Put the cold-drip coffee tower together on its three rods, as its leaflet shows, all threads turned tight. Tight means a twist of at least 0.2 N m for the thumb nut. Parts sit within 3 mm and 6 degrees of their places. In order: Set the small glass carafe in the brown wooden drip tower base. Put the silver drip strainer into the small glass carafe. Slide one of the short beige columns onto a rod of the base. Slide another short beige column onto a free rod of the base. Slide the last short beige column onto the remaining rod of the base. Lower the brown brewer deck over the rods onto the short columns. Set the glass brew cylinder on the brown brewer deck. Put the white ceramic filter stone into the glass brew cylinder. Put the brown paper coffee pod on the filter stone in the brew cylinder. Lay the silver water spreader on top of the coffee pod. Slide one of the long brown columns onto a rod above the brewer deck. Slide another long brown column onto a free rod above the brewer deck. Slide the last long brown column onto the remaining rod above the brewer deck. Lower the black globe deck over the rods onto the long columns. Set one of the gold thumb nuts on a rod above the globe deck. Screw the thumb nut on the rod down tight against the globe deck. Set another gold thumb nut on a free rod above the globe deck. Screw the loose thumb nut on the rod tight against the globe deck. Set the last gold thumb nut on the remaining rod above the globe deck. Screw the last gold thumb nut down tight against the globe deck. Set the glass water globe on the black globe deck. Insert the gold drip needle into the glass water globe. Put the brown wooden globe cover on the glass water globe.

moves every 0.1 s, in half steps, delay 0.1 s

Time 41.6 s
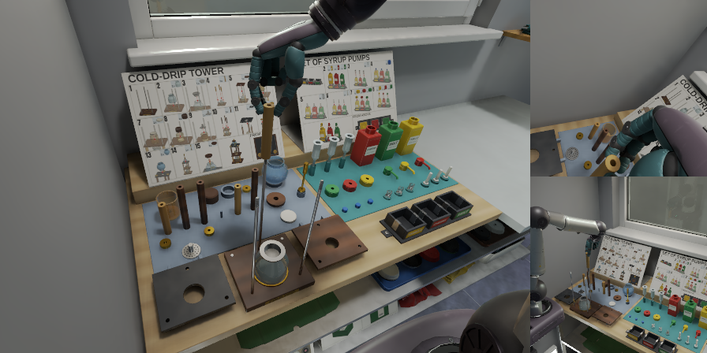C539 R508550353491597480406498535008t515534624i524560625m506554625r490540564l479538555e560469277

hold
hold
R501512498497500501500
R501528498495500502500
R502552501486500506500
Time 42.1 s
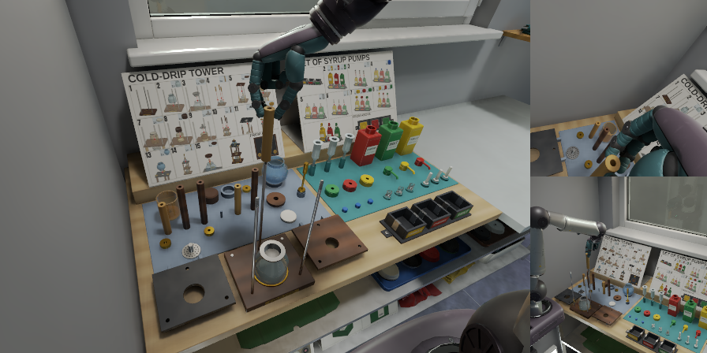C539 R508551352490597479406498535008t515534624i524560625m506554625r490540564l479538555e560469278

R504568502476500508500
R505584504467498513500
R505594504464498514500
R505600504465500512500
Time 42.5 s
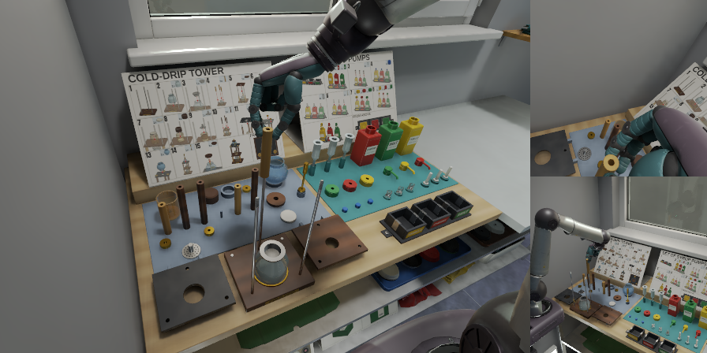C539 R508562352486593467406498535008t516534624i524560625m506554625r490540564l479538555e563472289

R504602502471500510500
R503600499480500508500e511554588
R502600496
R502600496
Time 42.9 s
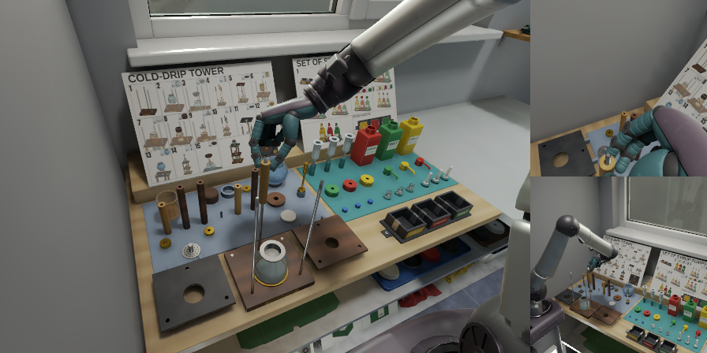C539 R508580353480584450406498535008t516534624i524560626m506554625r490540564l479538555e567482308

R502598496
R502598496
R502596496
R502588496
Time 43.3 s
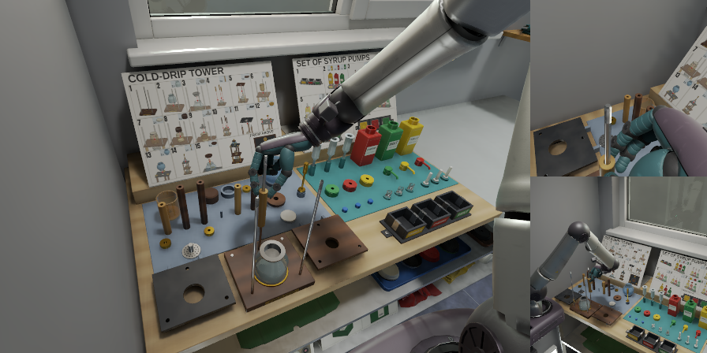C539 R508598353479583449406498535008t515535623i524560626m506555626r490540564l479538555e568491319

R502578496
R502564496
R502554496
R502538496
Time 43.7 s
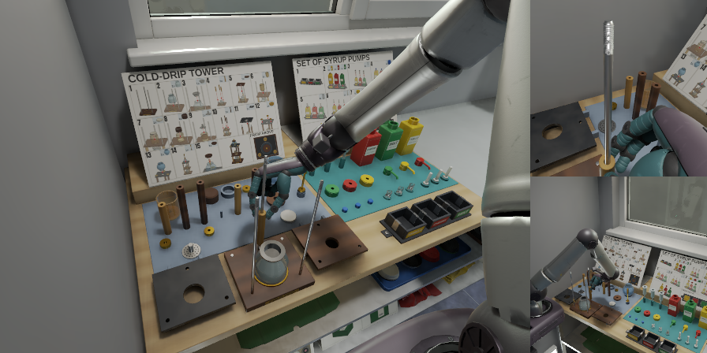C539 R508612353479583449406498535008t515535623i524560626m506555626r490540564l479538555e570500327

R502526496
R502514496
hold
hold
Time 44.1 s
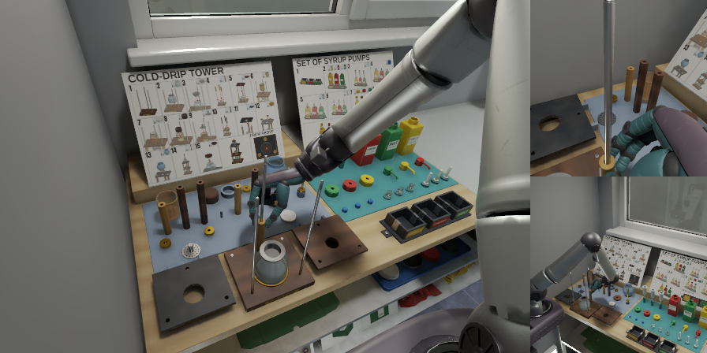C539 R508618353479584449406498535008t515535623i524560626m506555626r490540564l479538555e570504330

hold
R502498496t501504499i499495499
R502496496t500501500i500498500m500499500
Rt500499500i500501500m500501500
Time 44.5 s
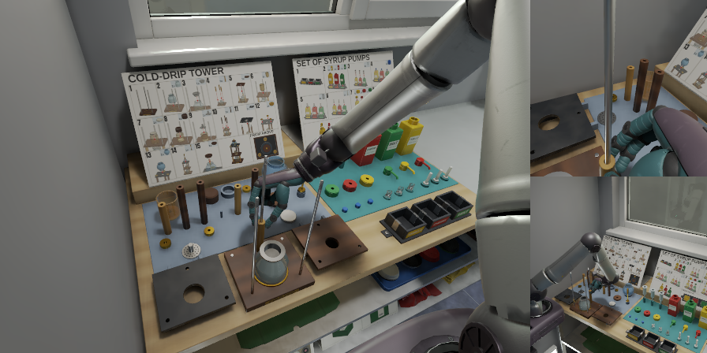C539 R508618353479584449406498535008t515535623i524561626m506555626r490540564l479538555e570504330

Rt500497500i500503500m500503500
Rt501495500i500505499m500505499
Rt501491500i499506499m500514499r500500501l500500502
Rt500494501i499503500m500511500r500500502l500500503
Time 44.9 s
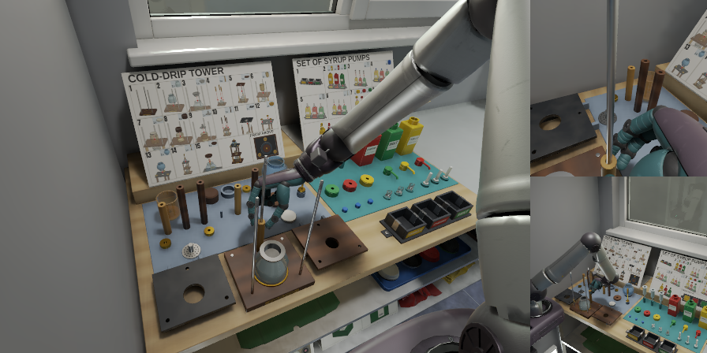C539 R508618352479584449406498535016t515531623i524565625m506559625r490540564l479538555e571504330

Rt500498501m500506500
R500494500t500495501i500505500m500506500l500501503
R501478498l500501501
R501456498l500501501
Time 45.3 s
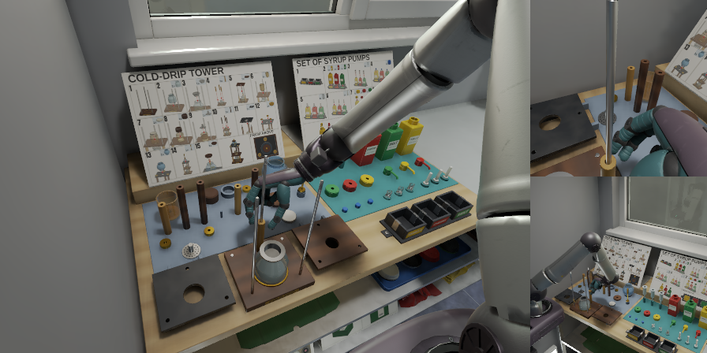C539 R508618353479584449406498535031t515524624i524570625m507570625r490540566l479539559e570504330

R501426498t500498500m500501500
R501404498
R501386498e482428436
R499378497
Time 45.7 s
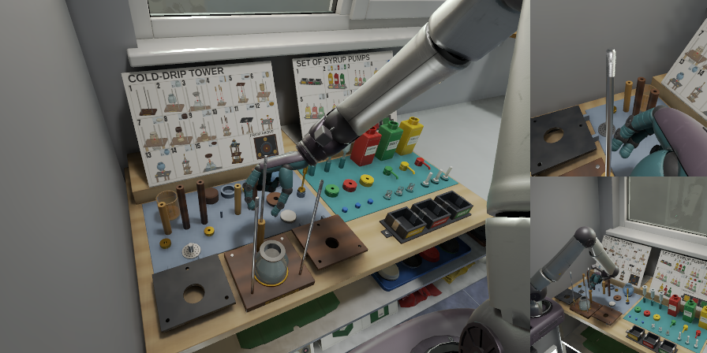C539 R508604353479584450406498535036t515522624i524572625m507573625r490540566l478539559e570496324

R499374497
R501374498
R501374498
R500374500
